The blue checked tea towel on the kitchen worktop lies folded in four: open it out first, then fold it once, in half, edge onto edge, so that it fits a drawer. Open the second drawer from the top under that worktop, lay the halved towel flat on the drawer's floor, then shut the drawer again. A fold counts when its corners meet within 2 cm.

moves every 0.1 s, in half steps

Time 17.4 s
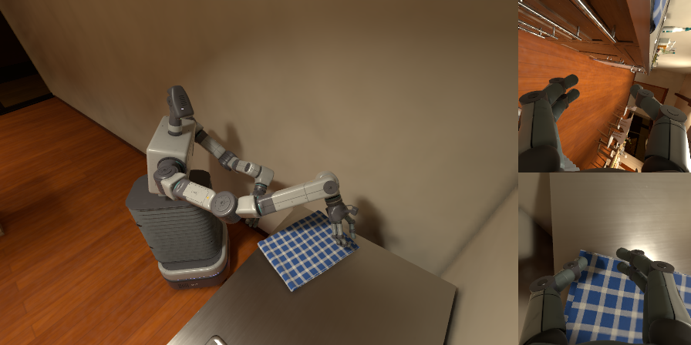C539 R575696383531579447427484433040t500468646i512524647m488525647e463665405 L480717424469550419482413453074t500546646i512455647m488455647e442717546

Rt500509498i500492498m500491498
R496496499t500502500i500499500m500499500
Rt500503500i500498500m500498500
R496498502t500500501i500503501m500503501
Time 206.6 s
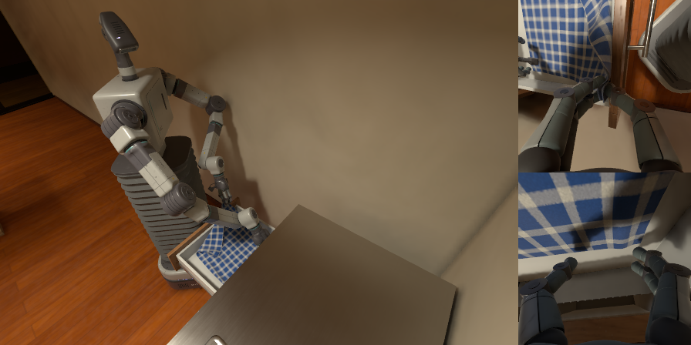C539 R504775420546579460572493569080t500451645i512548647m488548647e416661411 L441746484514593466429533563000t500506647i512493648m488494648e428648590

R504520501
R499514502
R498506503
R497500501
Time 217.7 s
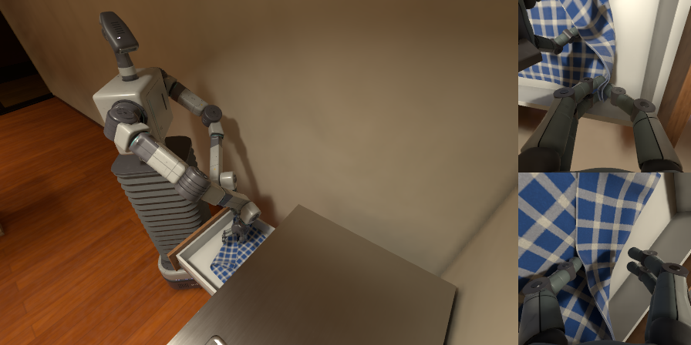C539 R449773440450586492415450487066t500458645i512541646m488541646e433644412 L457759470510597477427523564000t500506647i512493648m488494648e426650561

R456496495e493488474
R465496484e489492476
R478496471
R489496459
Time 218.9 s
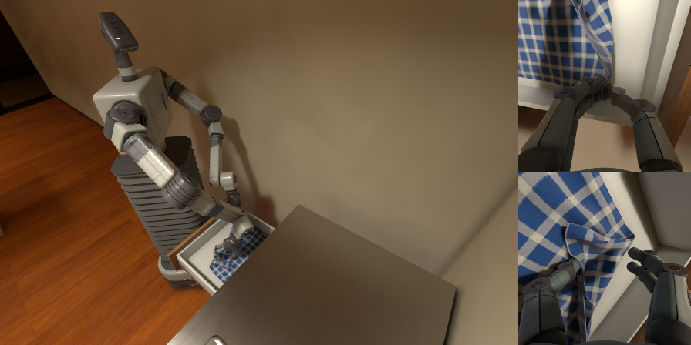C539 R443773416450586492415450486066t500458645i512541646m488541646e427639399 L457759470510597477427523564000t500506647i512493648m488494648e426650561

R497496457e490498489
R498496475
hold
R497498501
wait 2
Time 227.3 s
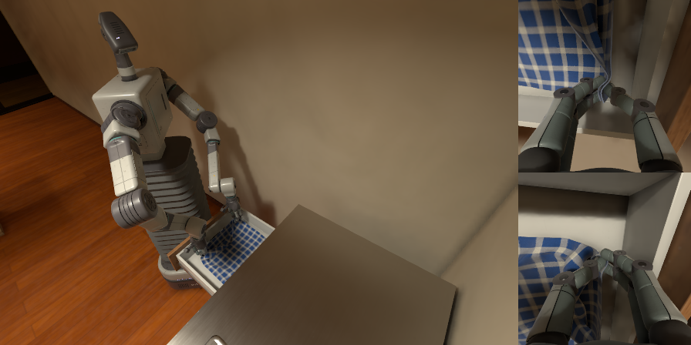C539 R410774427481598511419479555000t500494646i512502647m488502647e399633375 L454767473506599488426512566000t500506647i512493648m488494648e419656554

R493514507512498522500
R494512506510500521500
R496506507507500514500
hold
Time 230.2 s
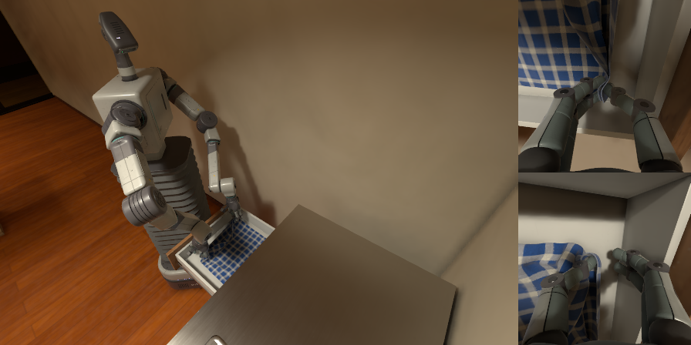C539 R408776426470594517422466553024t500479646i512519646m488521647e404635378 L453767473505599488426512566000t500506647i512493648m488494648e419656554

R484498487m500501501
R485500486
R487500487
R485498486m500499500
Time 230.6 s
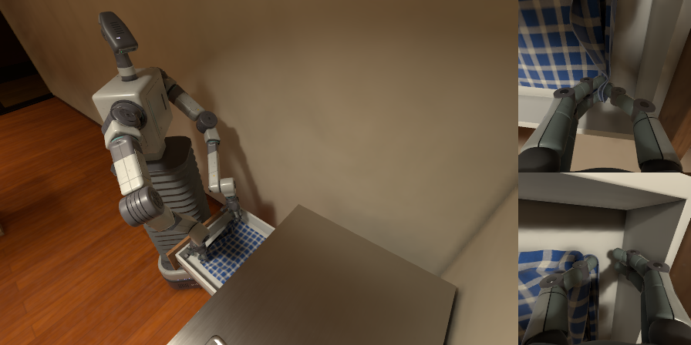C539 R406776424470594517422466553023t500480645i512519646m488521648e403634377 L453767473505599488426512566000t500507647i512493648m488494648e419656554

R487498487m500498499
R487498487
R488498490t500499501
R493498496
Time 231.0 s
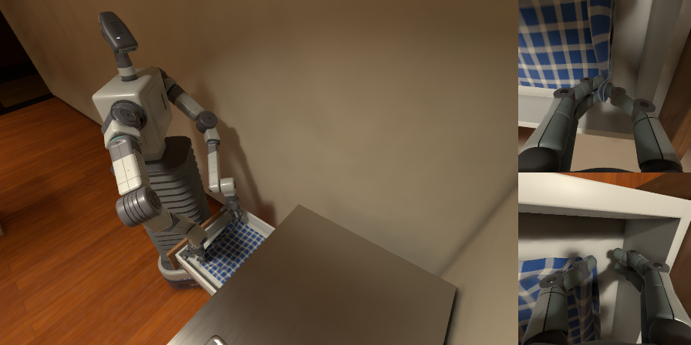C539 R404776421470594517422466553023t500480645i512519646m488520647e402633376 L453767473505599488426512566000t500507647i512493648m488494648e419656554

hold
hold
hold
hold
R500482500t500498500i500502500m500501500
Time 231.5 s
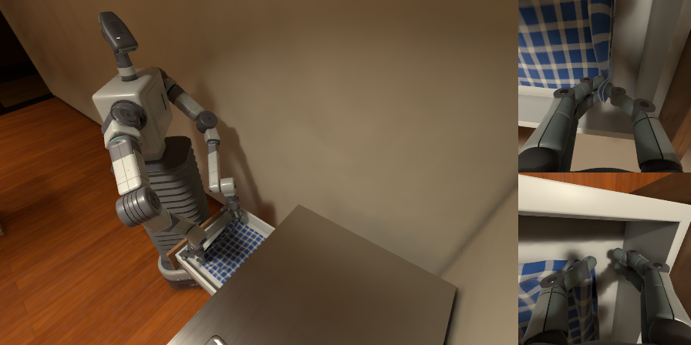C539 R404776421470594517422466553023t500480646i512519646m488520647e402633376 L454767473505599488426512566000t500507647i512493648m488494648e419656554

R504468498t500497500
R508460498500504500500
R510460499500506500500m500501500
R512460500500508500500
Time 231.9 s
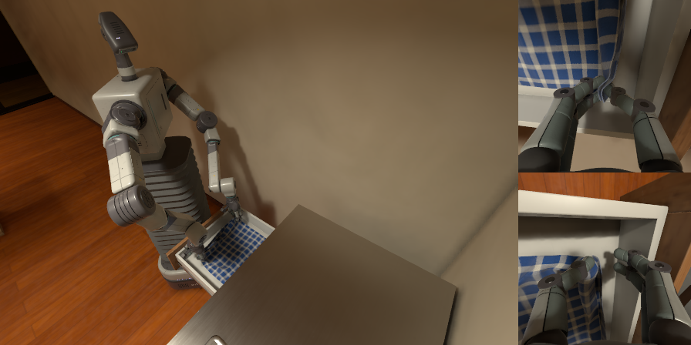C539 R406769420471594517424466555027t500477646i512521646m488521647e399628373 L454767473506599488426512566000t500506647i512493648m488494648e420656554

R514460504501508498500t500501500
R515462503501508498500
R512464503503508499500
R508476503502506501500
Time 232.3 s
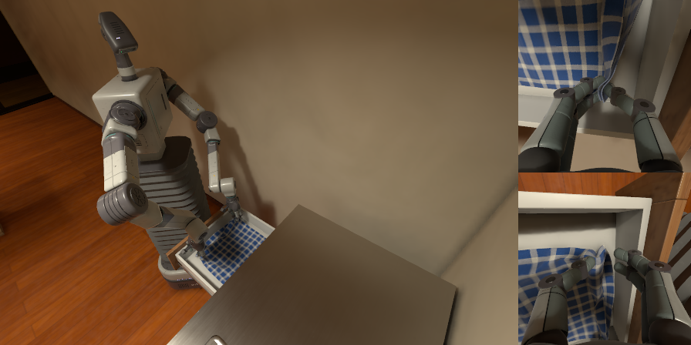C539 R409762420472594520427466559026t500478646i512521646m488521647e396623370 L454767473506599488426512566000t500506647i512493648m488494648e420656554

hold
hold
hold
hold
R495506504503512502500t500502500m500499500
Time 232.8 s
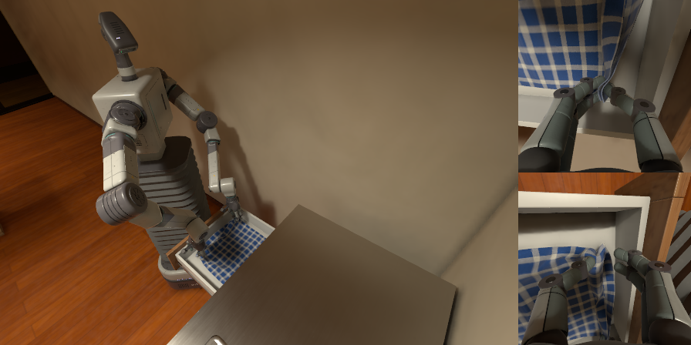C539 R409761420472594520427465559026t500478646i512521646m488521647e396623370 L454767473506599488426512566000t500506647i512493648m488494648e420656554

R491512503507524504500t500505499i500497500m500496499
R489518502509532504500t500503500i500498500m500497500
R491518503509532504500t500503499m500498499
R491518503508532505500t500499500i500499500m500499500
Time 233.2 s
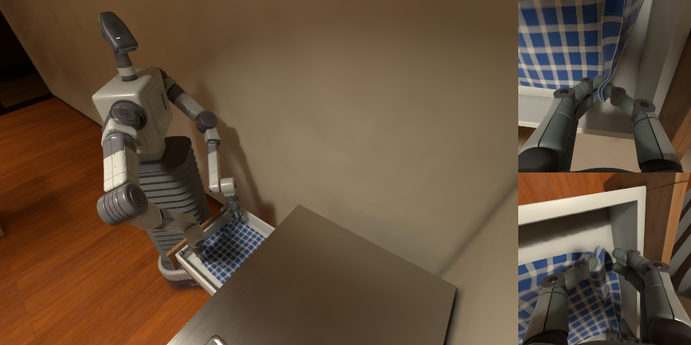C539 R407765421474591531441459570020t500482645i512519646m488518646e395624371 L454767473506599488426512566000t500506647i512493648m488494648e419656554

R492516505508532505500t500499500
R489516502508532505500
R491516503508528505500
R491524506505520503500
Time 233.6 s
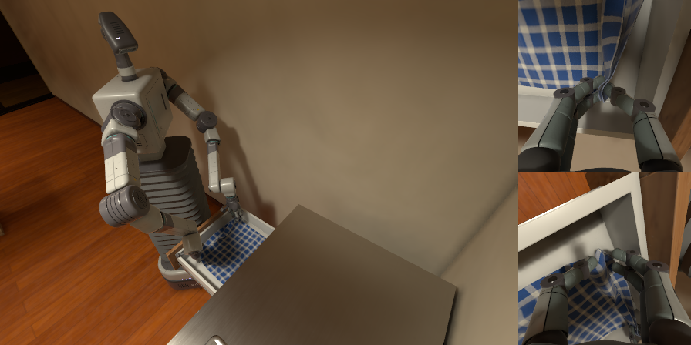C539 R406769422478588542459453578020t500481645i512519646m488518646e395627371 L454767473506599488426512566000t500506647i512493648m488494648e420656554

R493530510503510502500
R495528508e518526516
R497524508
R499512504
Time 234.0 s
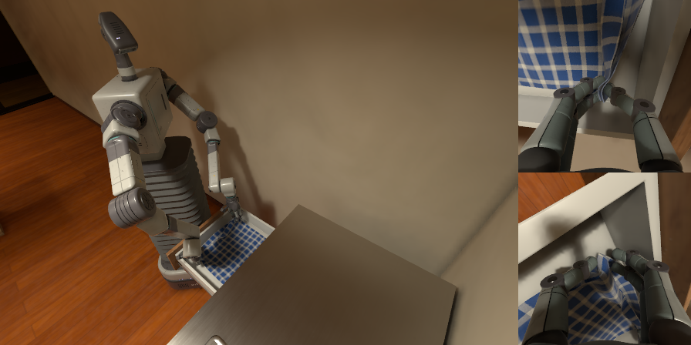C539 R405775423479587544463451579020t500481645i512518646m488518646e398632374 L454767473505599488426512566000t500506647i512493648m488494648e420656554

hold
hold
hold
R498498499495500497500t500504500i500496500m500496500
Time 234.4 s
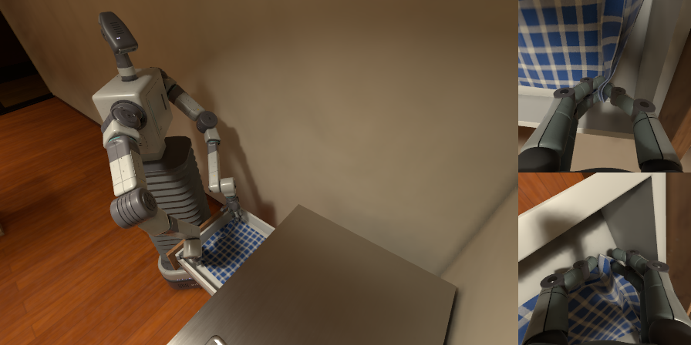C539 R405776423479587544463451579020t500481645i512518646m488518646e399632375 L454767473506599488426512566000t500506647i512493648m488494648e420656554

R498500499489500495500e498496499
R499500502487500494500t500504500i500495500m500495500
R499498504487500494500t500504500i500495500m500495500
R499500504488500492500t500504500i500495500m500495500
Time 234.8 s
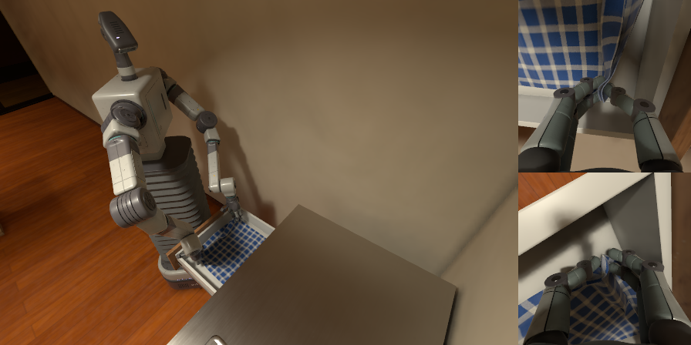C539 R406776423482591536461460583009t500486645i512513646m488512647e399632375 L454767473506599488426512566000t500506647i512493648m488494648e419655554

R499498504490500493500t500504500i500495500m500495500
R498498503493500496500t500504500i500495500m500495500
Rt500504500i500495500m500495500
Rt500505500i500495500m500495500
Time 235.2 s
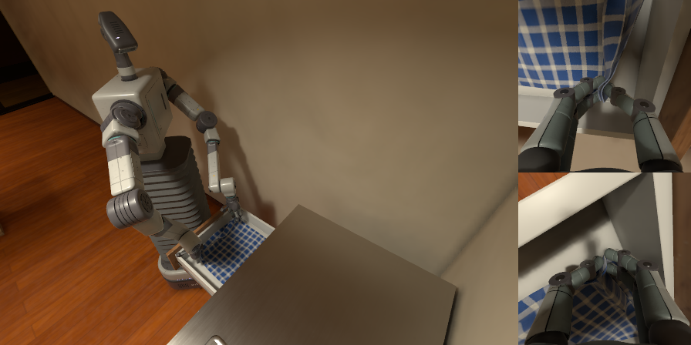C539 R406777423485593533461464584000t500490646i512507647m488507647e396632374 L454767473506599488426512566000t500506647i512493648m488494648e419655554

Rt500505500i500495500m500495500
Rt500506500i500494500m500494500
Rt500502499i500496499m500495499
Rt500508497i500494497m500493497
Rt500513494i500490495m500489495
Rt500516493i500488495m500487494
hold
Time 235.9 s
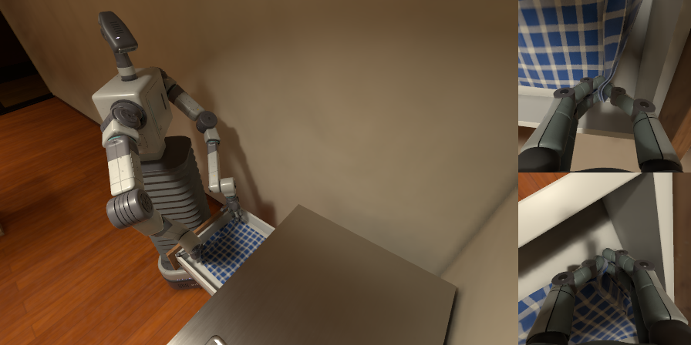C539 R406777423485593533461464584000t500491647i512505647m488505648e396632374 L454767473506599488426512566000t500506647i512493648m488494648e419655554

hold
hold
R494488501503500502500
R492480502507500504500
R490476501509500504500e500484493
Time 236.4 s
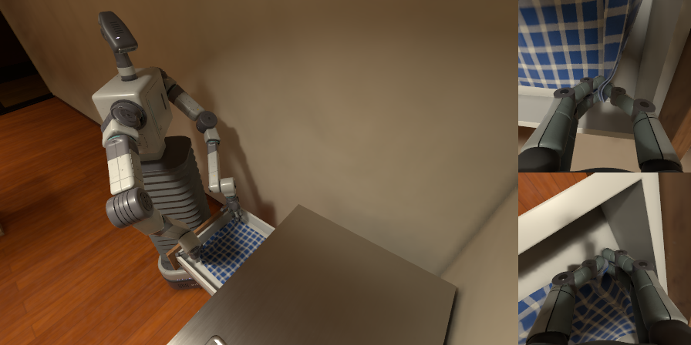C539 R405775423483592536461460583000t500491647i512504648m488505648e397630373 L454767473506599488426512566000t500506647i512493648m488494648e419655554

R487478501511500505500e495488492
R486480500513496506500
R486480503513492506500
R484480502512490508500
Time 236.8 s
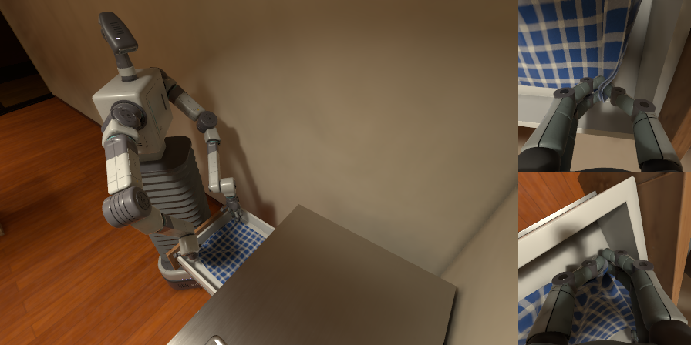C539 R402771423478588543460452578000t500491647i512504648m488505648e396628372 L454767473506599488426512566000t500506647i512493648m488494648e420656554

R484480502513490509500
R489486502
hold
hold
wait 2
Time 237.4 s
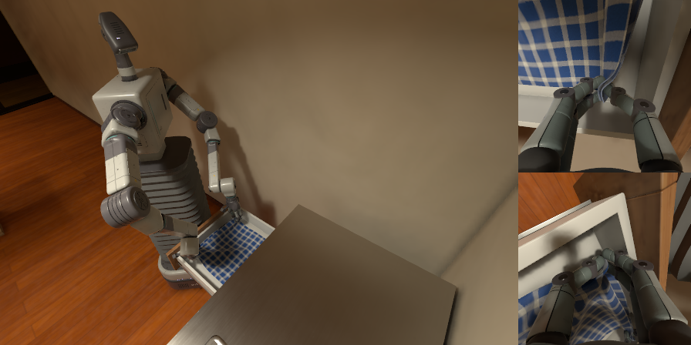C539 R401769423474585546459447574000t500491647i512504648m488505648e395628372 L454767473505599488426512566000t500506647i512493648m488494648e420656554

hold
hold
R497506498503498499500
R497516498504494501500 L497496505
R497522498505494503500
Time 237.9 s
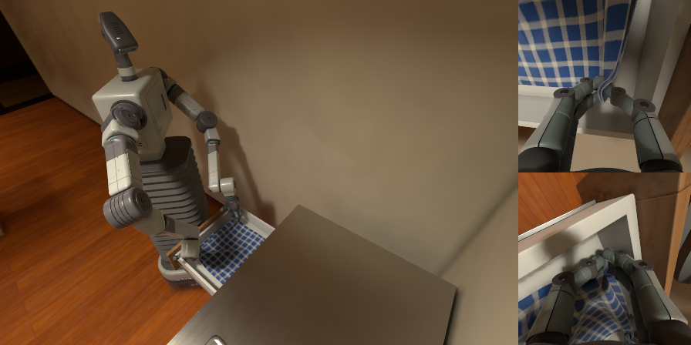C539 R401772423473584547457445572000t500491647i512504648m488505648e396630373 L453767473505599488426512567000t500506647i512493648m488494648e420656555

R498520499503494502500 L497496505
R496520495503494502500 L497496505
R497520498503494502500 L496496507
R497512498e511516512
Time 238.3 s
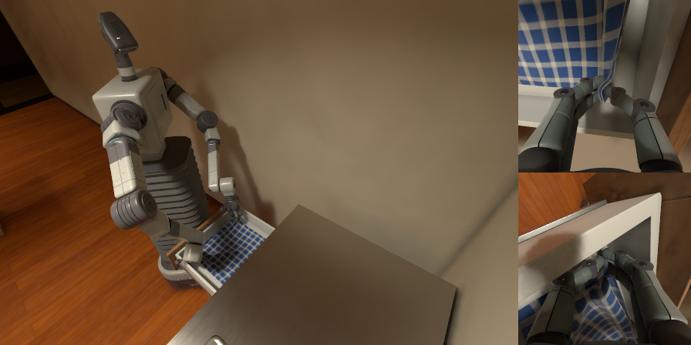C539 R400776422469582548456443569000t500491647i512504647m488505648e398635375 L453767474505599488426512566000t500506647i512493648m488494648e420656556

R497502501502498501500
hold
hold
hold
R498496499i500490495m500488494
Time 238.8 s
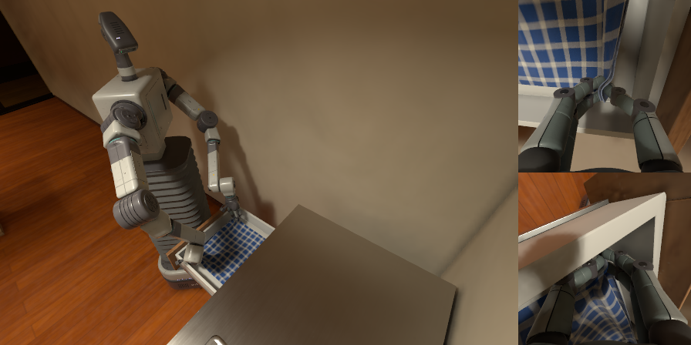C539 R400776422469581549455442568000t500491647i512504647m488506648e399636376 L453767474505599488426512566000t500507647i512493648m488494648e420656556

Rt500509495i500495497m500493496 Lt500492496i500505497m500505497
R501494498t500499498i500504499m500503498 Lt500505498i500495498m500494498
Rt500492499i500511499m500509499 Lt500513499i500488499m500487499
R500494500t500491499i500512499m500510499 Lt500515500i500487500m500486500
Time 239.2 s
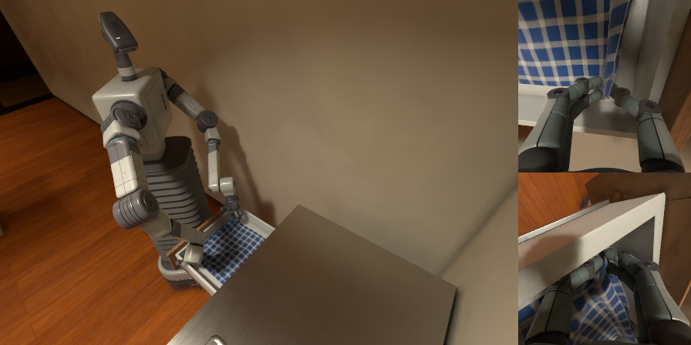C539 R401776422469582549456442568006t500487645i512510646m488511647e399635376 L453767474506599489426512566011t500514645i512487646m488486646e420656556

R502494501t500493500i500509500 Lt500511500m500490500
Rt500497500m500504500 Lt500504500m500496500
Rm500501500 Li500499500
Ri500502501
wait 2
R501484503497500498500t500498500i500504501m500502500
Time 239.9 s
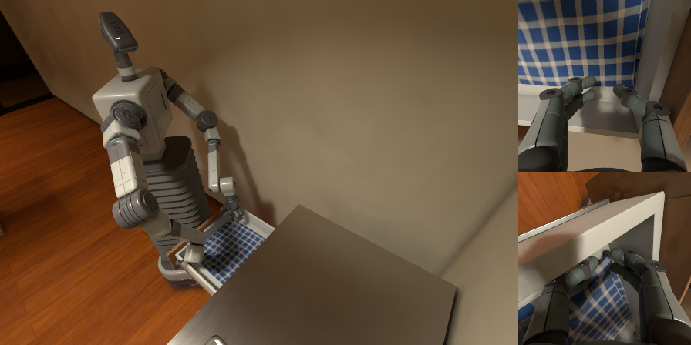C539 R401776422469582549456442568016t500483645i512516646m488516646e399635376 L453767474506599488426512566024t500521646i512480647m488480646e420656556

R502468501495500497500
R506454499495500497500i500505501
R507448500493498496500i500504500
R509444501487494491500i500501500
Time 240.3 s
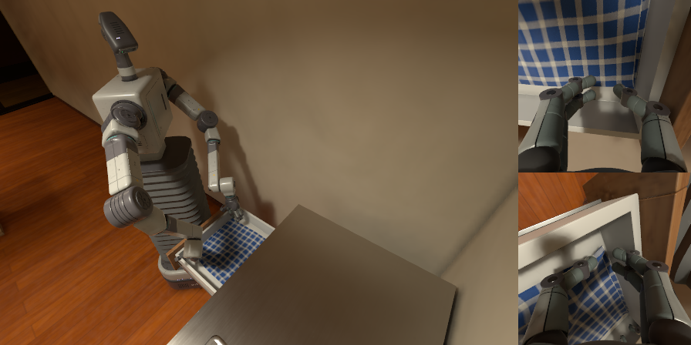C539 R403768421470584545454446570021t500481645i512520647m488518646e396627372 L453767474506599488426512566024t500521646i512480647m488480646e420656556

R508444505481490485500i500499499 L499498502
R511438509478488483500
R511434509478488483500i500498500
R513430506476486482500i500499500
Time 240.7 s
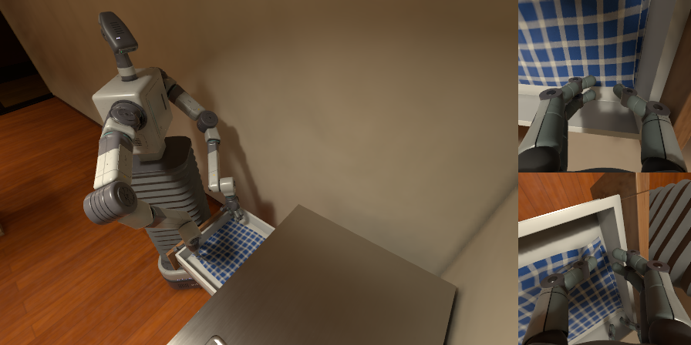C539 R405756422476592531444461573021t500481645i512519646m488518647e389618367 L453767474506599488426512566024t500521646i512480647m488480646e420656556

R513436506478488483500
R508458505486492488500
hold
hold
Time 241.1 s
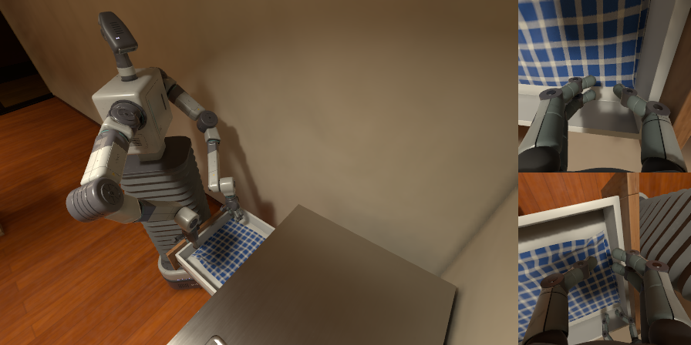C539 R407747422483597519437474573021t500481645i512518647m488518647e384613365 L453767474506599488426512566024t500521646i512480647m488480646e420656556

hold
R499498502
R499496502499500497500 L499492502
R497490505489496491500 L501468503496500499500
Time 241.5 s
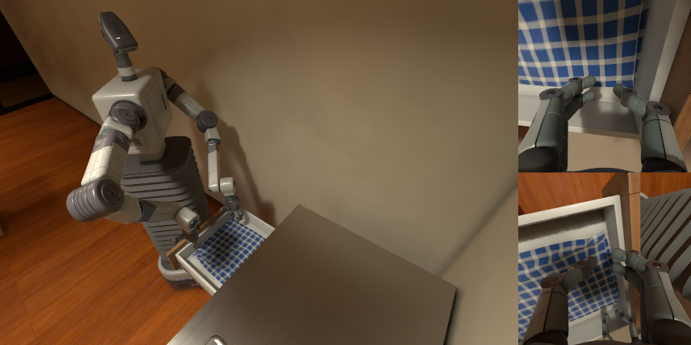C539 R407748422483597519436474573021t500481645i512518647m488518647e384613365 L453767474505599488426512566024t500521646i512480647m488480646e420656556

R495484508479492481500 L502440504494500498500
R494480513475492476500 L506424506494500498500e539464547
R496478514474492474500 L507418507492500497500e539462547
R498482511474494474500 L511424509486500493500e531468559
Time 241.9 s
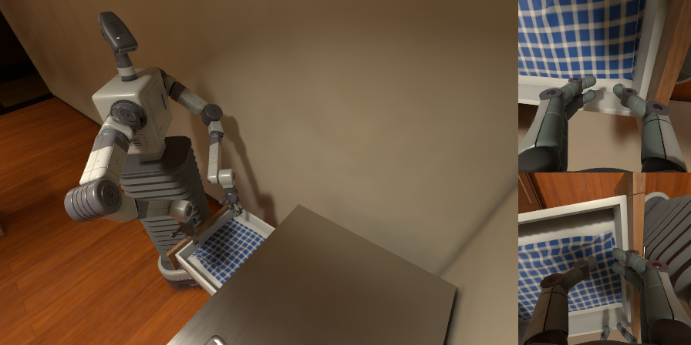C539 R407744424497600503430496572021t500481645i512518647m488518646e382613365 L454753475507598484426516566024t500521646i512480647m488480646e427649566

R498484506474496474500 L515428514479500491500
R497484508474498474500 L518426519473500490500
R497484505473500472500 L519422522472500489500
R498486506474500474500 L521422523472500489500
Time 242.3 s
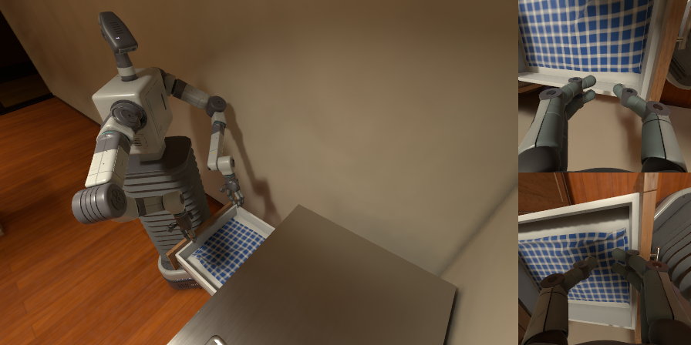C539 R407742424515598485431521569021t500481645i512518647m488518646e384618366 L458738477514594468428532562024t500521646i512480647m488480646e431645583

R497488505476500475500 L520424520473500490500e500480577
R498490503485500483500 L513450513483500493500
R497494501493500493500 L504478505
R498498499
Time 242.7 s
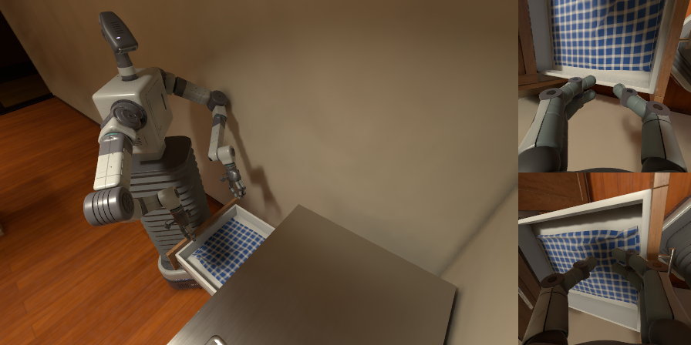C539 R407740425527593474435537566021t500481645i512518647m488518647e387624368 L461728480518588456430543557024t500521646i512480647m488480646e431642593

hold
hold
hold
hold
L498500503
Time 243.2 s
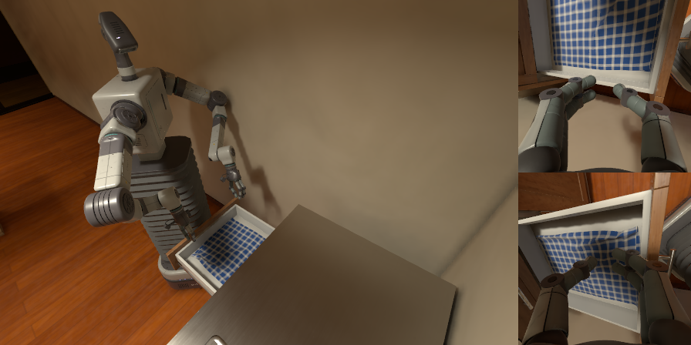C539 R407740425526593474435537566021t500481645i512518647m488518647e387624368 L461728480518588456430543557024t500521646i512480647m488480646e431642593

hold
R499498502 L498498503
hold
hold
R500518500511502509500t500505500i500495500m500495500
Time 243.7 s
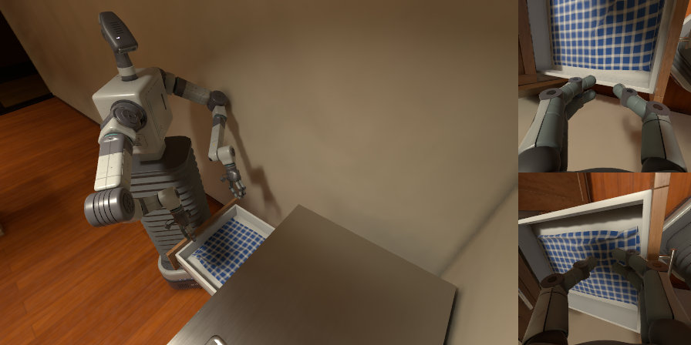C539 R407740425526593474434536566020t500481645i512518647m488518646e387624368 L461728480518588456430543557024t500521646i512480647m488480646e431643593

R504540498523506520500
R506550494529508526500t500505500i500495500m500495500
R505550496529508526500t500505500i500495500m500495500
R505550496529508526500t500505500i500495500m500495500
